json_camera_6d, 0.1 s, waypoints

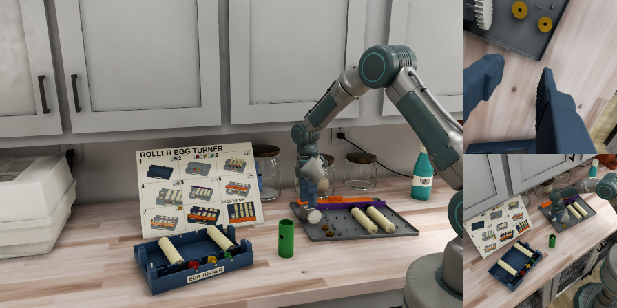R 282 172 1280, 12 98 16, 23 13 -96, 44. Base. Camera 648, -2 -96 -26
{"arm": {"position": [0.282, 0.172, 1.280], "rotation": [0.965, -0.156, 0.210, 0.231, 0.133, -0.964], "gripper": 0.044}, "base": [0.000, 0.000, 0.000]}

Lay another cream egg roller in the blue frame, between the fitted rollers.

{"arm": {"position": [0.335, 0.171, 1.298], "rotation": [0.989, -0.092, -0.115, -0.099, 0.165, -0.981], "gripper": 0.044}, "base": [0.000, 0.000, 0.000]}
